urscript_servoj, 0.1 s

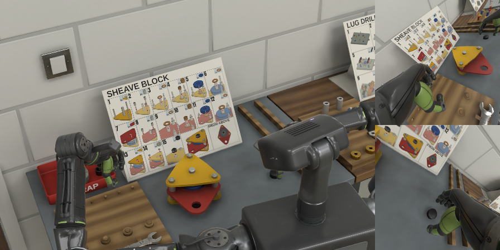R joints 108 38 -97 127 -113 86 -86, 426 -97 43, -1 0 -100, 100 -6 -1, 68, tips 15 6 124, 21 87 125, 4 90 125, -13 90 122, -28 92 108. L joints 87 84 -54 97 114 -88 -3, 397 387 167, -12 -23 -96, -89 46 0, 25, tips 16 -19 107, 16 -74 108, 6 -44 74, -10 -40 66, -21 -39 60. Torso joints 306. Base. Camera -752 471 1178, 78 -19 -60, -28 -96 -5
servoj([1.8852, 0.6617, -1.7014, 2.2182, -1.9704, 1.5012, -1.4977]) # right
rq_move(76) # right
set_thumb([0.015, 0.006, 0.124]) # right
set_index([0.021, 0.087, 0.125]) # right
set_middle([0.004, 0.090, 0.125]) # right
set_ring([-0.013, 0.090, 0.122]) # right
set_little([-0.028, 0.092, 0.108]) # right
servoj([1.5128, 1.4636, -0.9389, 1.6923, 1.9931, -1.5370, -0.0460]) # left
rq_move(189) # left
set_thumb([0.016, -0.019, 0.107]) # left
set_index([0.016, -0.074, 0.108]) # left
set_middle([0.006, -0.044, 0.074]) # left
set_ring([-0.010, -0.040, 0.066]) # left
set_little([-0.021, -0.039, 0.060]) # left
set_torso([0.306])
set_base([0.000, 0.000, 0.0000])

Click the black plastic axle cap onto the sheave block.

servoj([1.8805, 0.6598, -1.7048, 2.2220, -1.9778, 1.5014, -1.4913]) # right
rq_move(119) # right
set_thumb([0.015, 0.012, 0.124]) # right
set_index([0.021, 0.081, 0.125]) # right
set_middle([0.004, 0.078, 0.125]) # right
set_ring([-0.013, 0.079, 0.122]) # right
set_little([-0.028, 0.083, 0.109]) # right
servoj([1.5120, 1.4647, -0.9394, 1.6925, 1.9938, -1.5361, -0.0468]) # left
set_little([-0.022, -0.039, 0.059]) # left
